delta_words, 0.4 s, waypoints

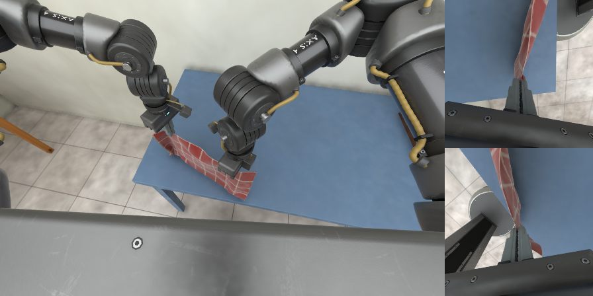R 37 497 212, 0 100 0, 54 0 84, 2. L -175 496 350, 0 100 0, -54 0 -84, 2. Base. Head 3 60. Camera 696, 0 87 50, 100 0 0

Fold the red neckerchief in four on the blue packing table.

R right 9 down 17 away 14 tipaway 0 open 1 L right 10 down 17 away 14 tipaway 0 open 1 B500500500
